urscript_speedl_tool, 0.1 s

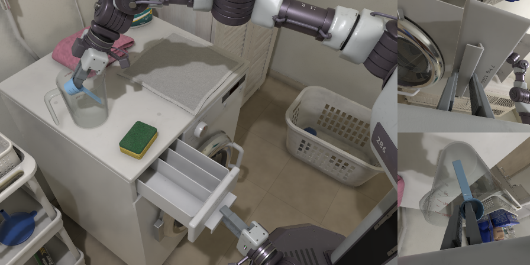R -291 634 671, -54 82 -19, 32 0 -95, 9. L 104 846 433, -67 0 75, 0 -100 0, 24. Camera 860, 4 77 64, 100 -5 0

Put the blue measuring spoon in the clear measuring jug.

speedl(in_tool([0.047, -0.003, 0.059, 0.00, 0.00, 0.00]), a=5) # right
rq_move(255) # right
speedl(in_tool([0.000, 0.000, 0.000, 0.00, 0.00, 0.00]), a=5) # left
rq_move(253) # left
